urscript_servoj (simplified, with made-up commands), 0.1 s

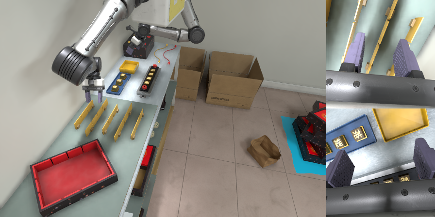R joints -35 8 -22 136 -16 -75 -153, 231 -151 193, 45 1 -89, -9 -99 -5, 94. L joints 16 65 -74 125 33 -94 -3, 197 376 160, -16 43 -89, 94 34 -1, 46. Torso joints 584. Camera -369 1058 835, 22 -72 -65, -94 -33 5
right: servoj([-0.6085, 0.1367, -0.3844, 2.3657, -0.2787, -1.3108, -2.6631])
right: rq_move(0)
left: servoj([0.2828, 1.1374, -1.2948, 2.1754, 0.5710, -1.6424, -0.0469])
left: rq_move(131)
set_torso([0.584])

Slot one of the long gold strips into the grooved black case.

left: servoj([0.2799, 1.0836, -1.3537, 2.0790, 0.4443, -1.6085, -0.1541])
left: rq_move(152)
